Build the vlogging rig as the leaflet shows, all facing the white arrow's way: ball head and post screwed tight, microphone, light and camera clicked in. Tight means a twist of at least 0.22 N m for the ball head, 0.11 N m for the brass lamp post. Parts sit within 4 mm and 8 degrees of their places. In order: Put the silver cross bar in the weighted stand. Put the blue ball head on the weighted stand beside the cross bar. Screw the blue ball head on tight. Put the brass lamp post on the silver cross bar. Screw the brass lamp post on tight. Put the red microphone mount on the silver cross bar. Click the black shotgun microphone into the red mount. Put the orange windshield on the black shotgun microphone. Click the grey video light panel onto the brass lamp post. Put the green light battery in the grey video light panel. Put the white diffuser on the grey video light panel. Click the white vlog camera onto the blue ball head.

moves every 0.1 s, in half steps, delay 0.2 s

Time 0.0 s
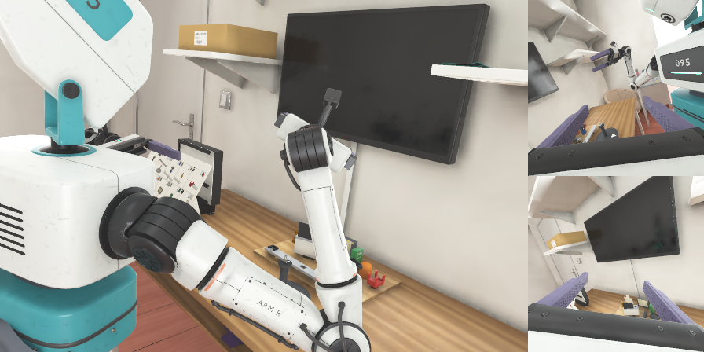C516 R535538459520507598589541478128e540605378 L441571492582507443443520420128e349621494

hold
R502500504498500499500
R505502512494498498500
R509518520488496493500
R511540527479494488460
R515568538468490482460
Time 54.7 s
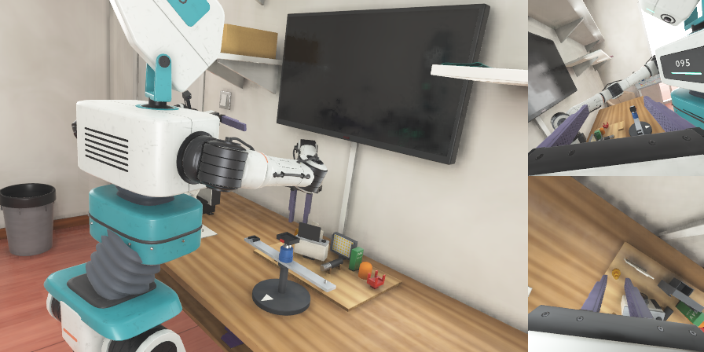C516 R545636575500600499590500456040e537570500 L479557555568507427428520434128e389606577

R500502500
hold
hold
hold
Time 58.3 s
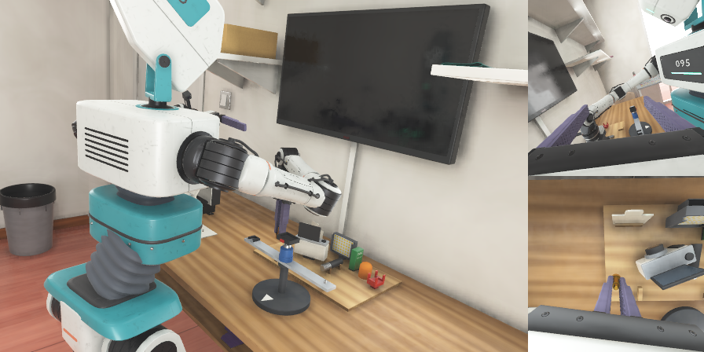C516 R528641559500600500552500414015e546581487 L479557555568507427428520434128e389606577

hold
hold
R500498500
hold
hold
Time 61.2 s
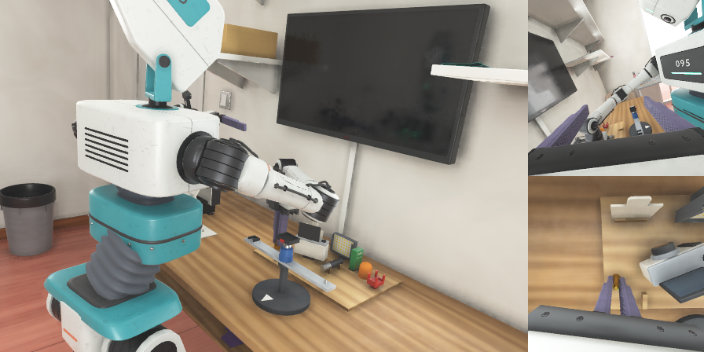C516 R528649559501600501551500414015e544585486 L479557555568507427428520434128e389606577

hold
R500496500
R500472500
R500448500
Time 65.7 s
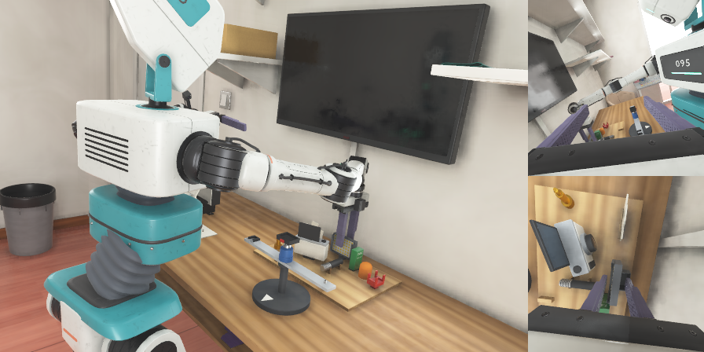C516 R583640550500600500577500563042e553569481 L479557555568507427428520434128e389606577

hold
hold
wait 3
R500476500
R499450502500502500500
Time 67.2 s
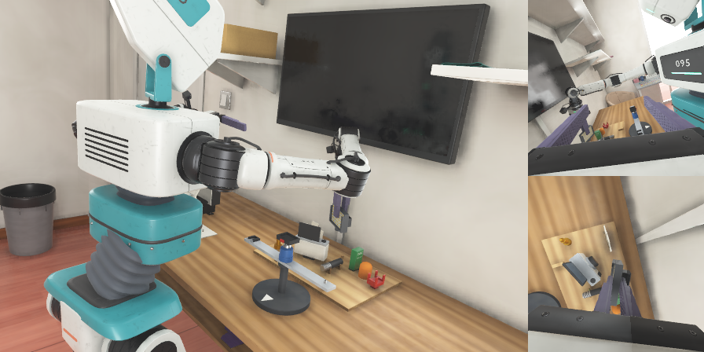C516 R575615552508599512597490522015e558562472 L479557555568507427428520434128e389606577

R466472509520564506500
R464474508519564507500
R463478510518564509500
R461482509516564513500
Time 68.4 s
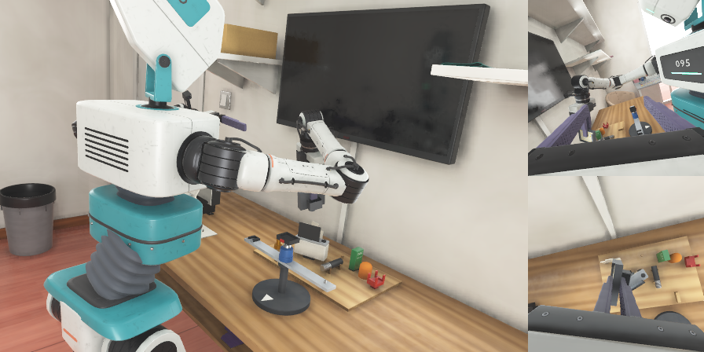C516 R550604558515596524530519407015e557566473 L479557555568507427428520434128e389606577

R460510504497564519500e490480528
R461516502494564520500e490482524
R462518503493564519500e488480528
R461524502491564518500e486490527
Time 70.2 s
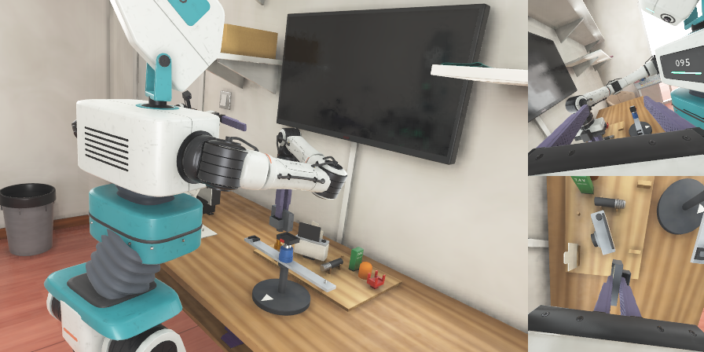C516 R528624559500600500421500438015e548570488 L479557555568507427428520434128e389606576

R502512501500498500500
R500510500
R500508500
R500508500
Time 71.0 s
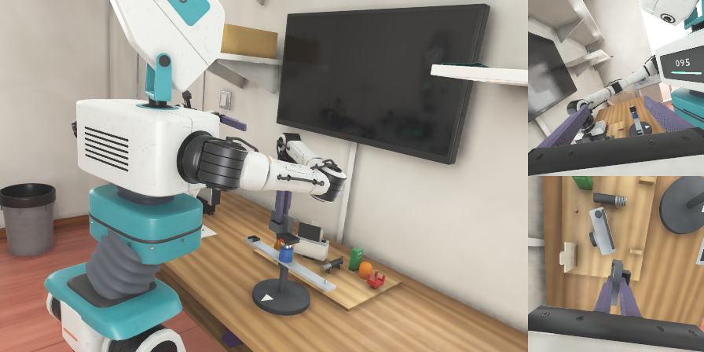C516 R528628560500600500422499438015e548571488 L479557555568507427428520434128e389606576

R500508500
R500508500
hold
hold
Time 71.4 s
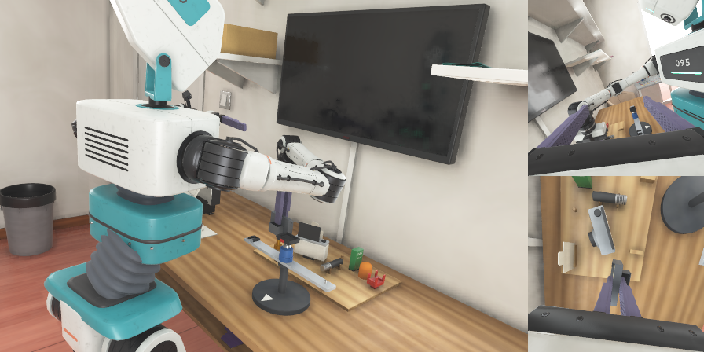C516 R528630560500600500422499438015e548572488 L479557555568507427428520434128e389606576

hold
R500508500
R500512500
R500518500
R500524500
R500528500
R500530500
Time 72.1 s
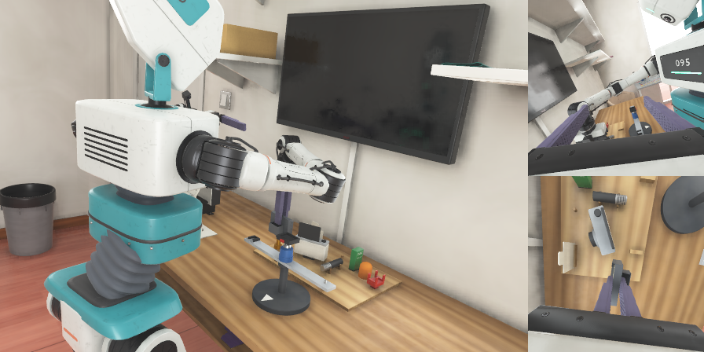C516 R528630560500600500422500438015e548572488 L479556555568507427428520434128e389606576

hold
R500530500499500502500
hold
hold
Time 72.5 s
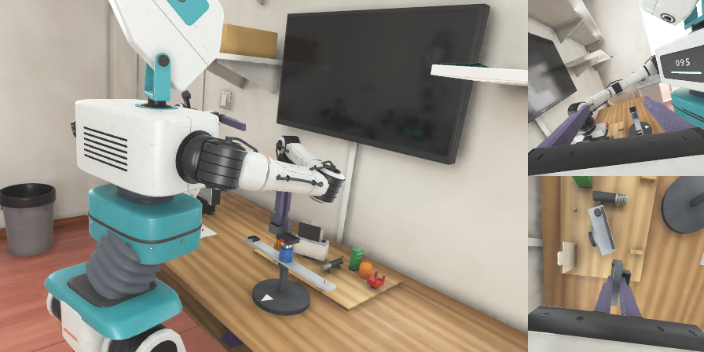C516 R528631560500600500422500438015e547572488 L479556555568507427428520434128e389606576

R500530500501496503500
R500530500501474503500
R500528500501448503500
R500528500499426502500
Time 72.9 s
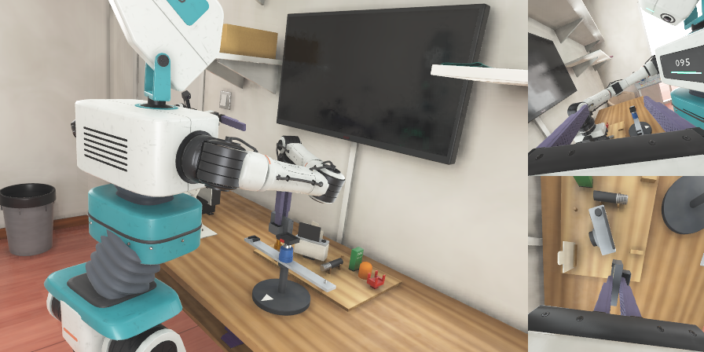C516 R528631560499600500424499435015e547572488 L479556555568507427428520434128e389606576

R498526499500414500500
R499526497500410500500
R499526497499408502500
R500528496499408502500
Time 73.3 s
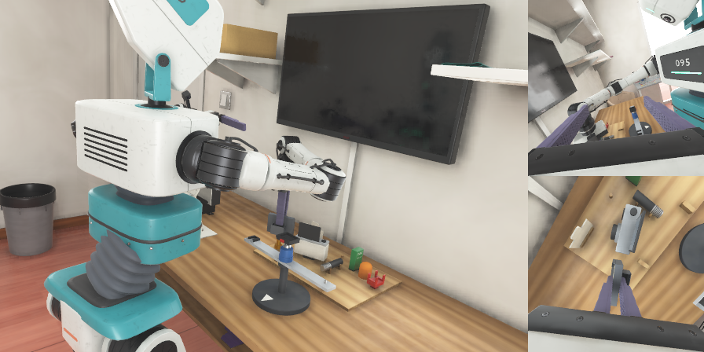C516 R528631560500600500469500405015e548571488 L479556555568507427428520434128e389606576

R500528496500408500500
R500528496500408500500
R500528496500406500500
R499528497500406500500
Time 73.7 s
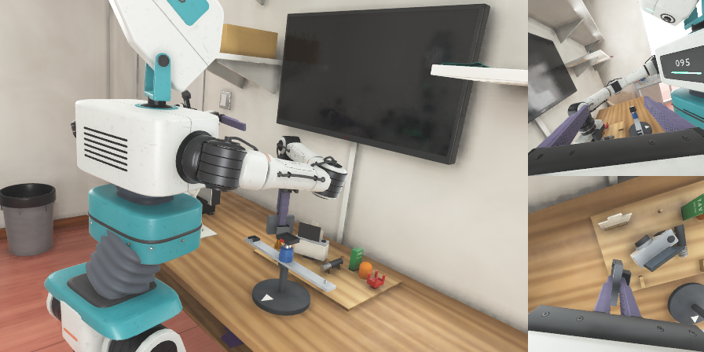C516 R528631560499600501535501407015e548569488 L479556555568507427428520434128e389606576

R499528497500408500500
R499528497499408502500
R499526497499408502500
R499528497500408500500
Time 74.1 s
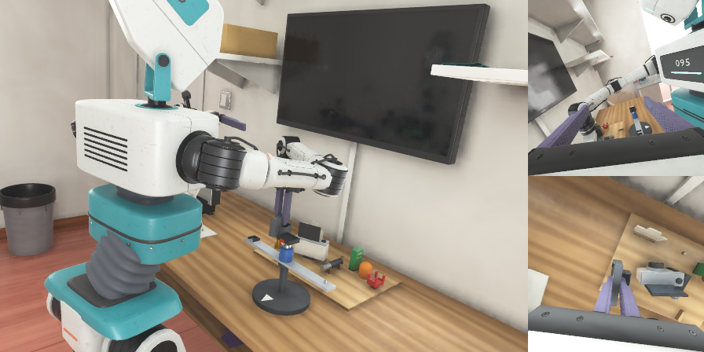C516 R528631560499600501586501450015e549568487 L479556555568507427428520434128e389606576

R499528497500410500500
R500526496499418502500
R500526496499434502500
R500526496499460502500
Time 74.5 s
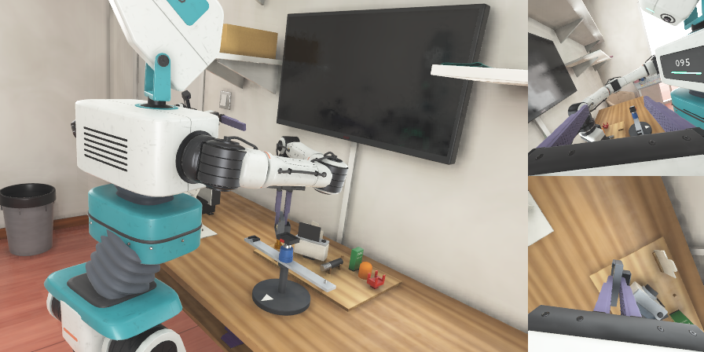C516 R528631560500600501599500514015e549566488 L479556555568507427428520434128e389606576

hold
hold
hold
R497526496497484501500
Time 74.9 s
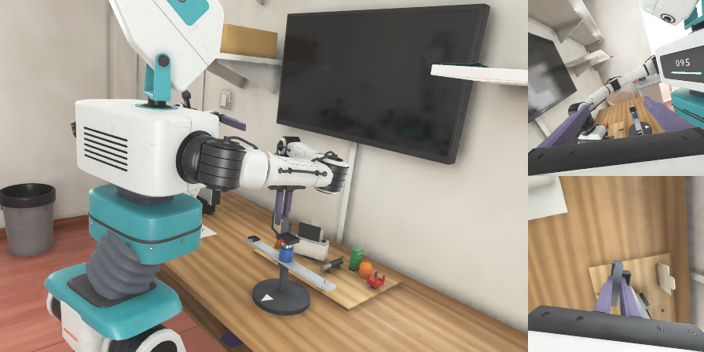C516 R529631560499600501593500537015e549566487 L479556555568507427428520434128e389606576

R497528496497456501500
R499528497499430502500
R500528496499412502500
R500528496499404502500
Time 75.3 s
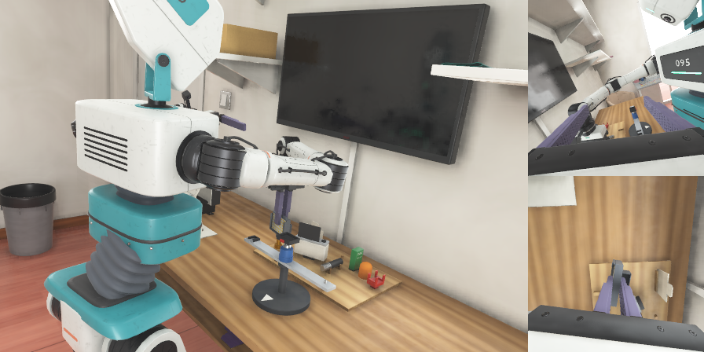C516 R528631560500600501583500555015e549566488 L479556555568507427428520434128e389606576

R500526496497402501500
R500526496500402500500
R500528496500402500500
R500528496498402499500
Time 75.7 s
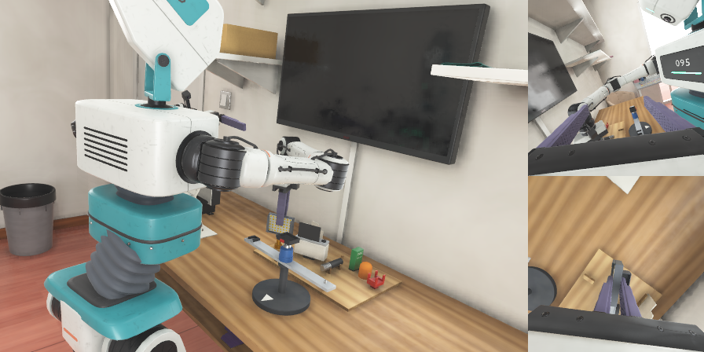C516 R528631560499600500528500596015e549565488 L479556555568507427428520434128e389606576

R500526496498402499500
R500526496498402499500
R500528496499402502500
R500528496499402502500
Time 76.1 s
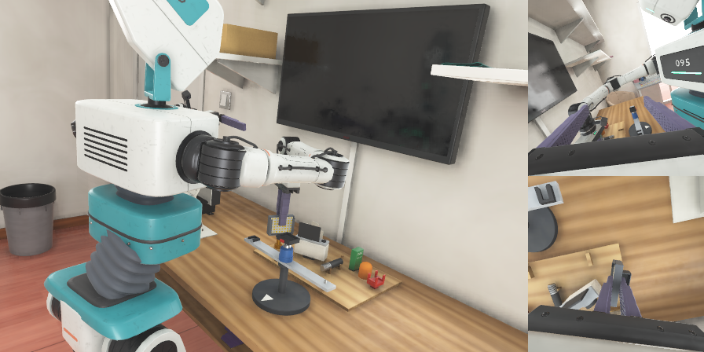C516 R528631560499600501458499591015e550564487 L479556555568507427428520434128e389606576

R500530496500402500500
R499530497500404500500
R499530497500412500500
R498530495499424502500
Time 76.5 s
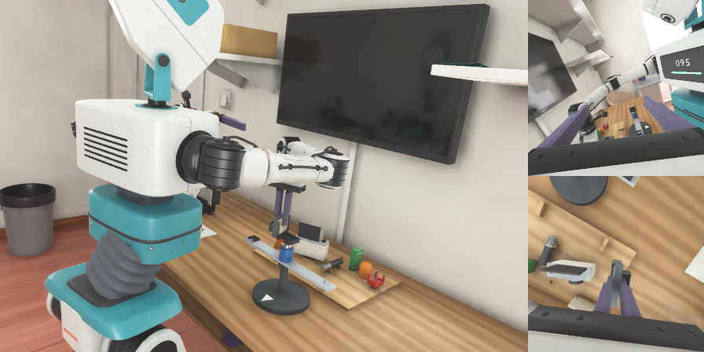C516 R529631560499600501408499540015e550563488 L479556555568507427428520434128e389606576

R500530496499454502500
R500528496497482501500
hold
hold
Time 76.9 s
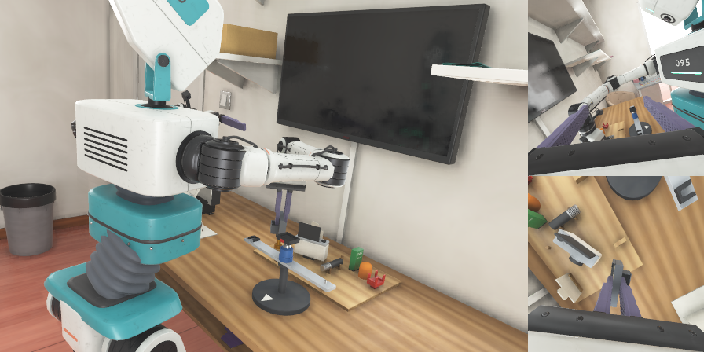C516 R529631560499600501400499498015e550562488 L479556555568507427428520434128e389606576

R501490498
R500480496499504502500
R499482497500528500500
R497494496500554500500
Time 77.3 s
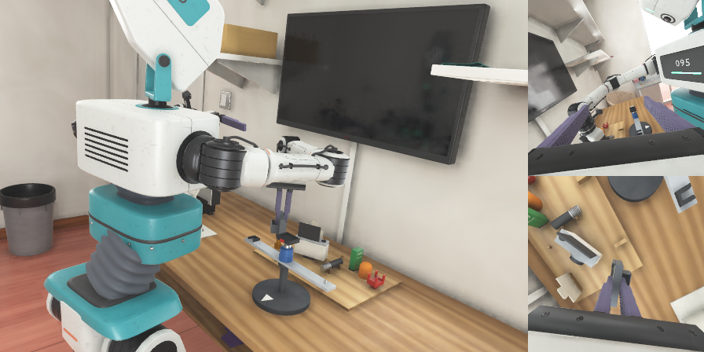C516 R529630560499600500400499497015e550562488 L479557555568507427428520434128e389606576

R500498500500576500500
R502500501497590501500
R500500500497596501500
R498500499500596500500
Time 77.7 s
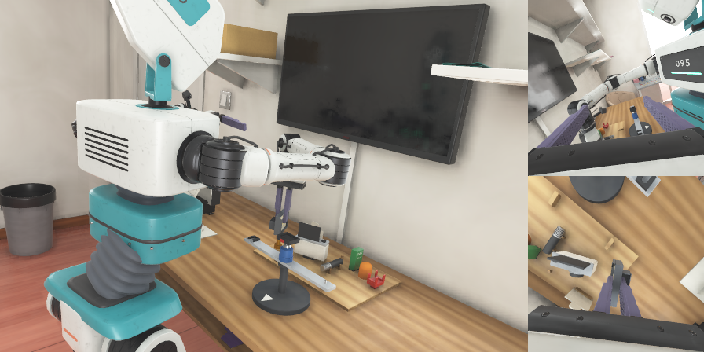C516 R529629560499600500409499541015e550561487 L479556555568507427428520434128e389606577

R498502499501596498500
R500502500500594500500
R500500500497584501500
R500500500498568499500
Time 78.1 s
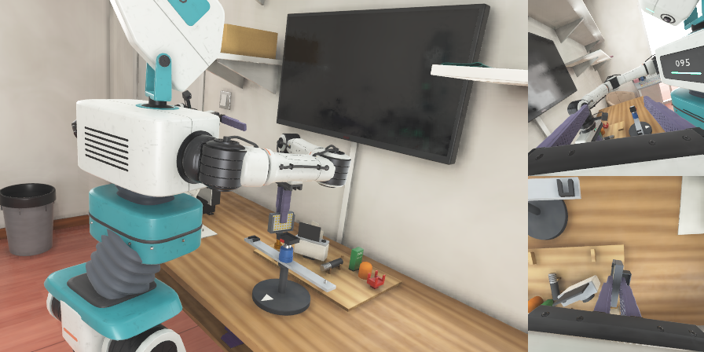C516 R528629559500600500459500591015e550562487 L479556555568507427428520434128e389606576

R500506500500540500500
R500512500
R500514500
R500514500
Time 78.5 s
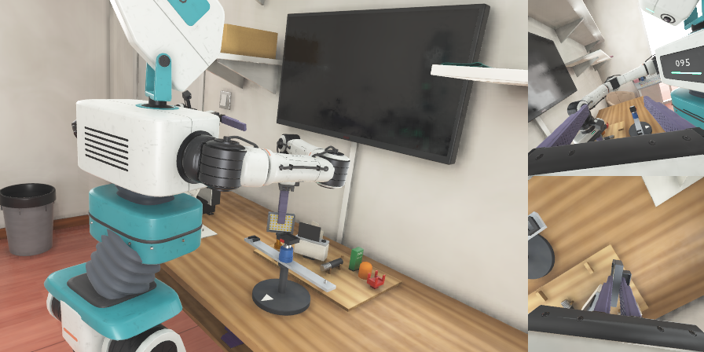C516 R528630559499600499499500600015e550562488 L479556555568507427428520434128e389606576

R498510499
hold
hold
hold
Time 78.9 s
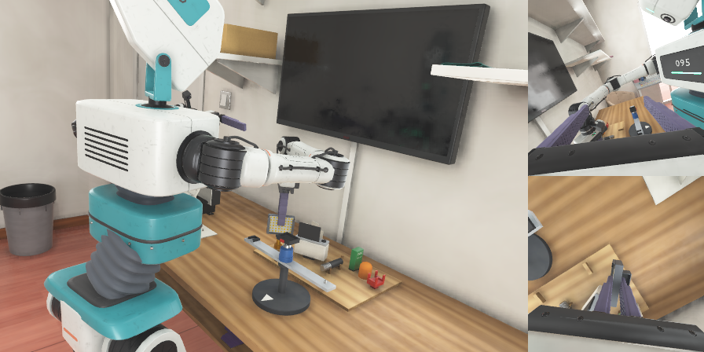C516 R528631560500600500499500600015e550563487 L479556555568507427428520434128e389606576

R499512497
R499518497
R499524497
R499528497
R499530497
R499530497
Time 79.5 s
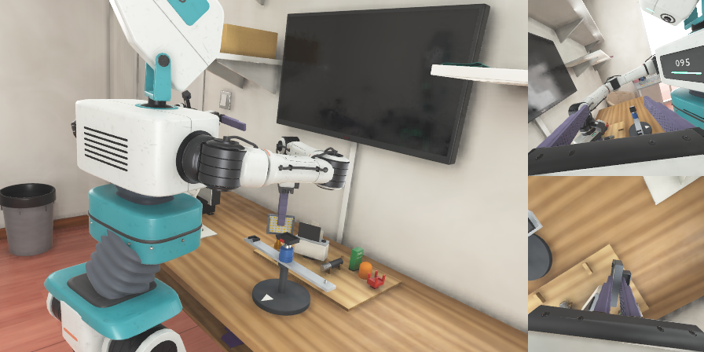C516 R528631560500600500499500600015e550564487 L479556555568507427428520434128e389606576

R499530497
R501532498
hold
hold
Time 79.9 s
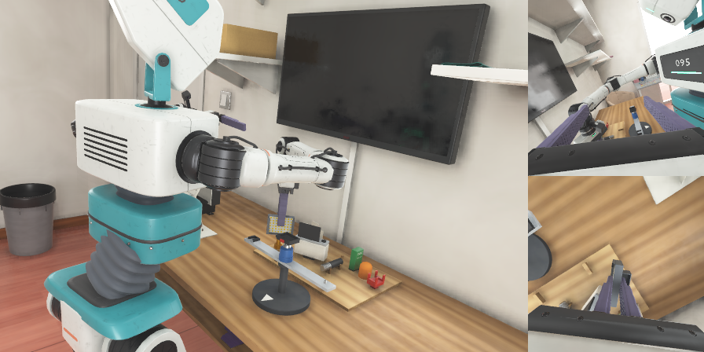C516 R528631560500600500499500600015e549564488 L479556555568507427428520434128e389606576

R499530497499486502500
R499530497499458502500
R499528497499432502500
R502528496500416500500
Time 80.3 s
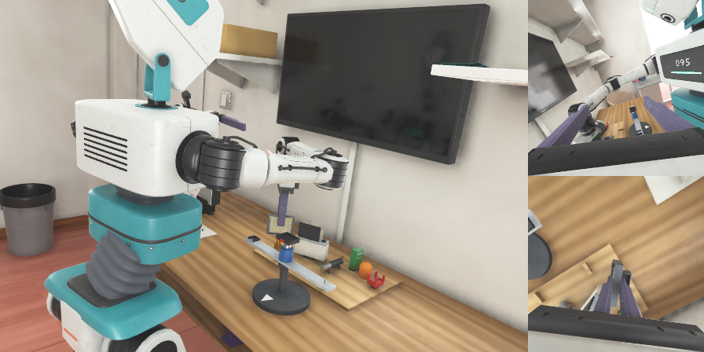C516 R528631560500600500496500600015e549564488 L479556555568507427428520434128e389606576

R502526496500408500500
R502526496497406501500
R501526498497406501500
R499526497500406500500
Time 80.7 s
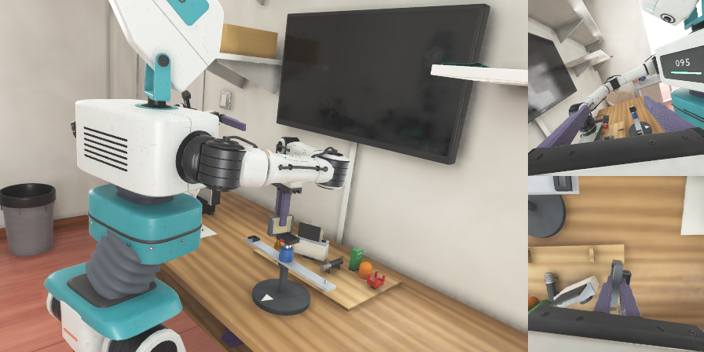C516 R528632560500600501442499582015e550563487 L479556555568507427428520434128e389606576

R499526497500408500500
R500526496497416501500
R502528496497434501500
R502526496499464502500
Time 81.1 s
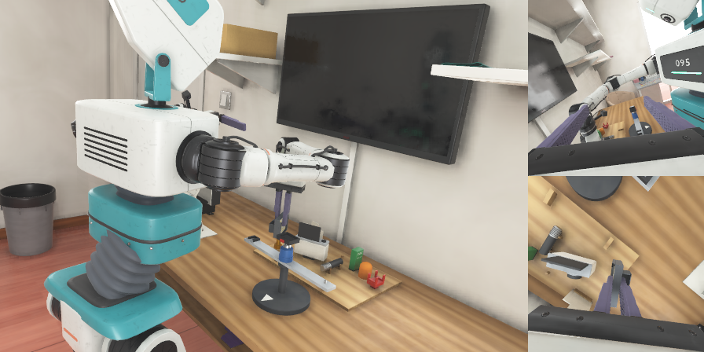C516 R528632560500600501404500527015e550562488 L479556555568507427428520434128e389606576

hold
hold
R501490498
R499482497498502499500
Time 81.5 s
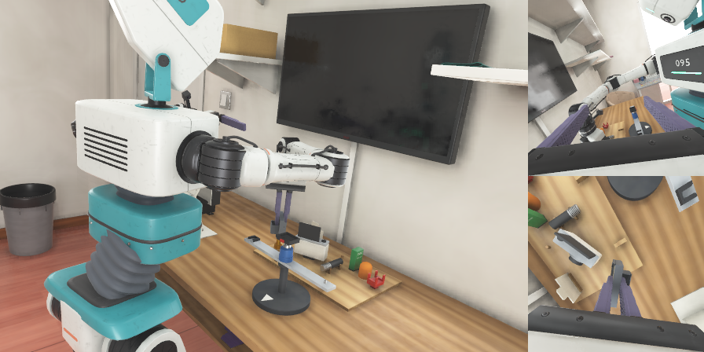C516 R528632560499600501400499497015e550562488 L479556555568507427428520434128e389606576

R501484498500526500500
R499494497500556500500
R500498500500578500500
R500500500500590500500
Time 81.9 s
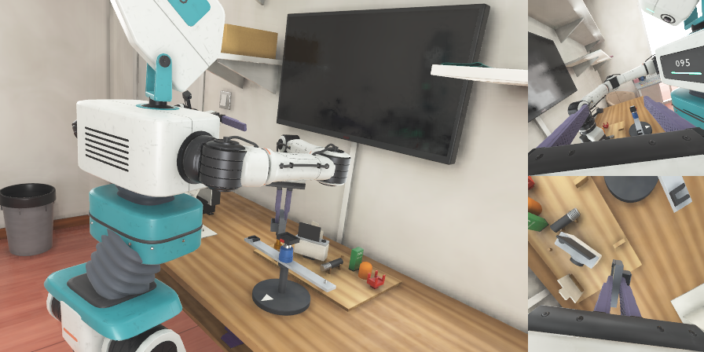C516 R528629559500600500400500505015e550561487 L479556555568507427428520434128e389606577

R500498500500594500500
R500498500500596500500
R500500500500596500500
R500502500500594500500
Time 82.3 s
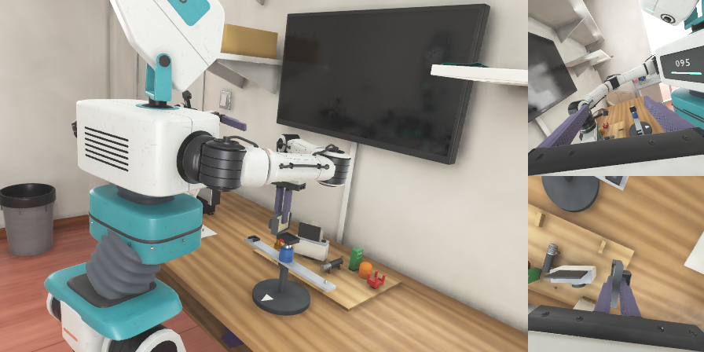C516 R528629559500600500423500564015e550561487 L479556555568507427428520434128e389606577

R500502500500584500500
R500502500498568499500
R500506500500540500500
R500512500501514498500
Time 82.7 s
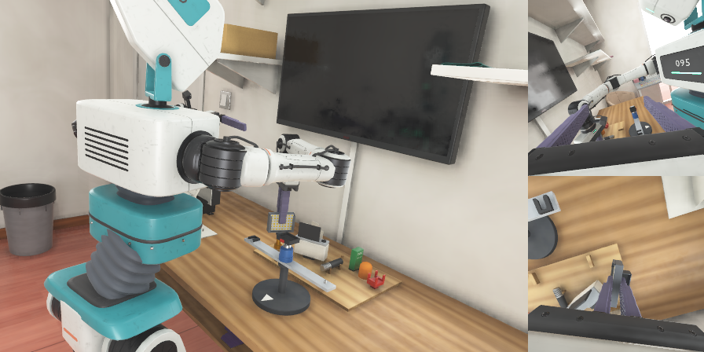C516 R528629559500600500481500598015e550562487 L479556555568507427428520434128e389606576

R501514498
R500514500500500500500
hold
hold
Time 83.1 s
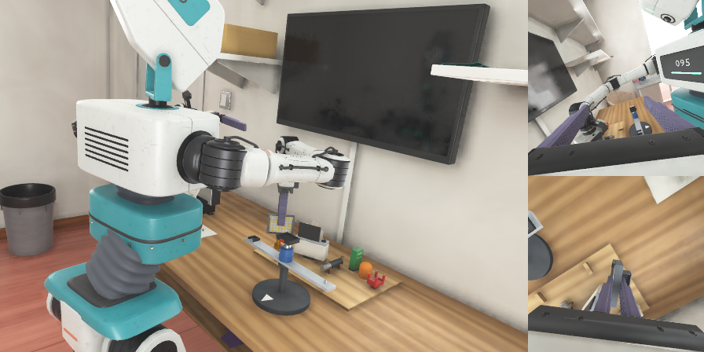C516 R528631559501600500499500600015e550563487 L479557555568507427428520434128e389606576

hold
R501510498
R501516498
R501522498
R501526498
R501528498
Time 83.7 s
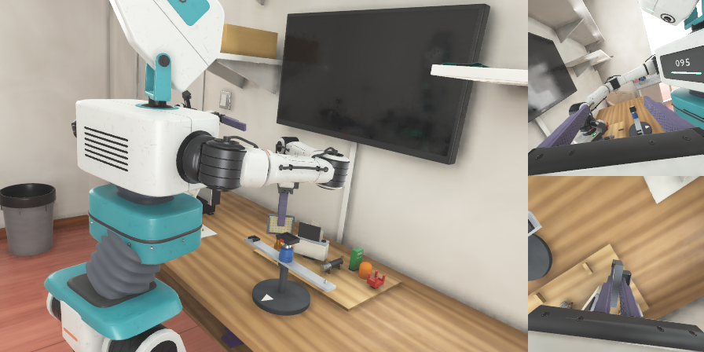C516 R528631560501600500500500600015e550563487 L479556555568507427428520434128e389606576

R501530498
R499530497
hold
hold
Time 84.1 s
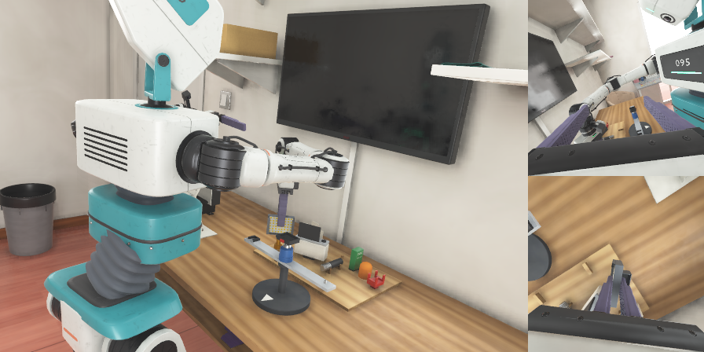C516 R528632560501600500500500600015e549563488 L479556555568507427428520434128e389606576

hold
R501530498499484502500
R501528498497456501500
R499526497498432499500
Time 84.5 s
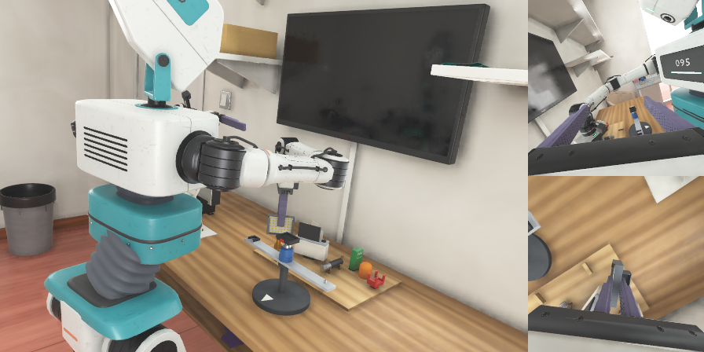C516 R528632560501600500500500600015e549564488 L479556555568507427428520434128e389606576

R500526496498416499500
R500526496497406501500
R502526496497404501500
R502526496498404499500
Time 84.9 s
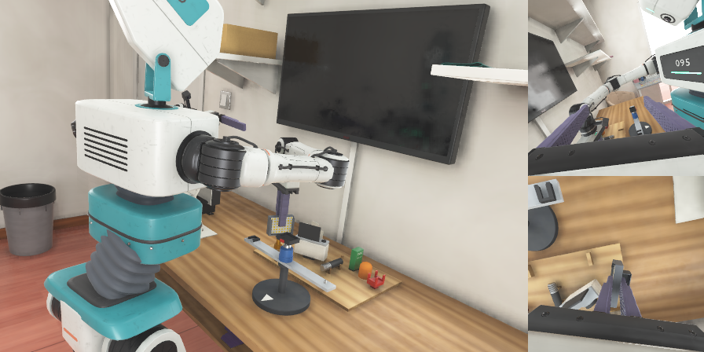C516 R528632560501600501457500590015e550563488 L479556555568507427428520434128e389606576

R500528496498404499500
R500528496498408499500
R502530496496418498500
R502528496496434500500
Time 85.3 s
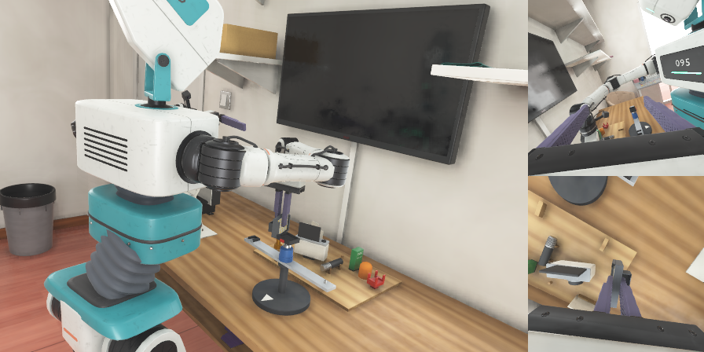C516 R528632560501600501409500541015e550562487 L479556555568507427428520434128e389606576

R502528496497462501500
R501528494498486499500
hold
hold
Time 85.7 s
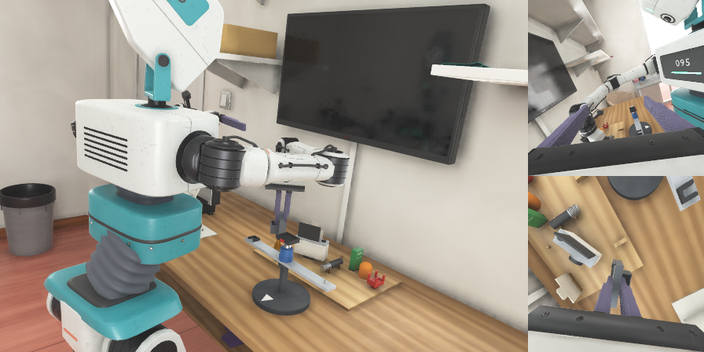C516 R528632560500600501400500496015e550562488 L479556555568507427428520434128e389606576

R501490498
R502482496497504501500
R501482498498528499500
R498492499498554499500
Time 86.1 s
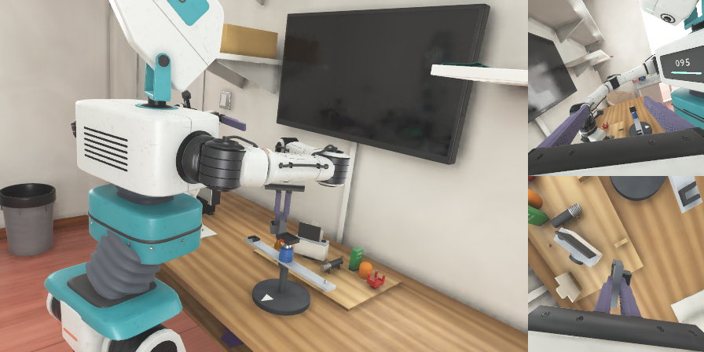C516 R528632560501600501400501495015e550561487 L479557555568507427428520434128e389606576

R499498502501576498500
R500500500501590498500
R501500498500596500500
R500500500500596500500
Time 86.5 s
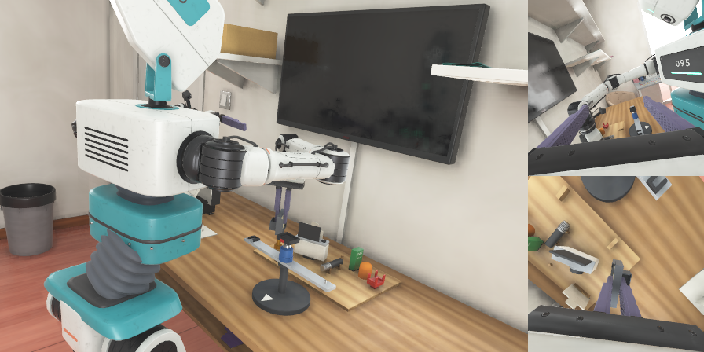C516 R528629560501600500405501531015e550560488 L479556555568507427428520434128e389606577

R500500500500596500500
R500500500499594497500
R500500500499584497500
R498502499500568500500
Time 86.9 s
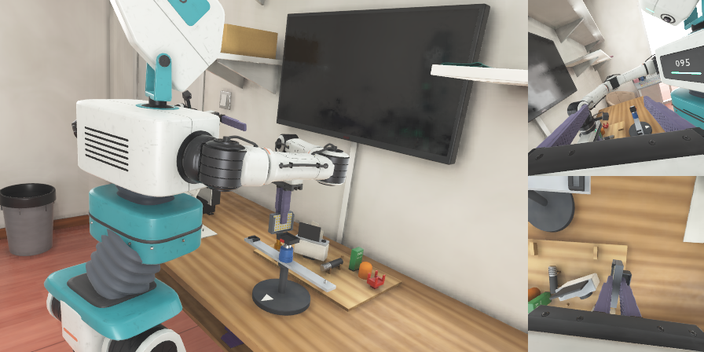C516 R529629559501600499449502586015e549561488 L479556555568507427428520434128e389606576

R500506500502540501500
R501512498500514500500
R501516498
R500514500
